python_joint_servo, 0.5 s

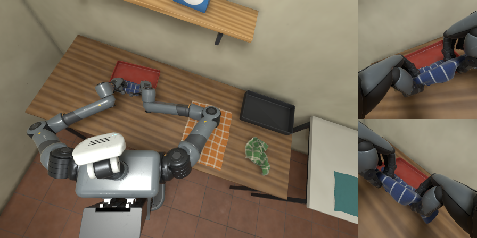R joints 63 51 -83 115 29 -61 98, 565 -10 97, 2 21 -98, 100 1 3, 13, tips 17 29 124, 25 59 126, 6 57 124, -13 40 66. L joints 33 52 -50 118 29 -65 70, 572 103 99, 1 -22 -98, -100 2 -2, 14, tips 16 -29 124, 25 -59 124, 6 -60 125, -13 -40 65. Torso joints 705. Base. Camera 16 -136 1146, 33 -10 -94, 1 -99 11
right.servo_j([1.098, 0.894, -1.446, 2.009, 0.498, -1.071, 1.717])
right.gripper.move(0.013)
right.move_thumb(0.017, 0.029, 0.124)
right.move_index(0.025, 0.059, 0.126)
right.move_middle(0.006, 0.057, 0.124)
right.move_ring(-0.013, 0.040, 0.066)
left.servo_j([0.570, 0.914, -0.873, 2.056, 0.501, -1.132, 1.226])
left.gripper.move(0.014)
left.move_thumb(0.016, -0.029, 0.124)
left.move_index(0.025, -0.059, 0.124)
left.move_middle(0.006, -0.060, 0.125)
left.move_ring(-0.013, -0.040, 0.065)
torso.move(0.705)
base.move(0.000, 0.000, 0.000)

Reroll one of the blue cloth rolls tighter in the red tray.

right.servo_j([1.162, 0.796, -1.408, 1.792, 0.678, -1.037, 1.615])
right.gripper.move(0.000)
right.move_thumb(0.017, 0.031, 0.124)
right.move_index(0.025, 0.056, 0.124)
right.move_middle(0.006, 0.057, 0.125)
right.move_ring(-0.013, 0.040, 0.065)
left.servo_j([0.736, 0.842, -0.889, 1.817, 0.700, -1.093, 1.065])
left.gripper.move(0.011)
left.move_thumb(0.017, -0.031, 0.124)
left.move_middle(0.006, -0.059, 0.124)
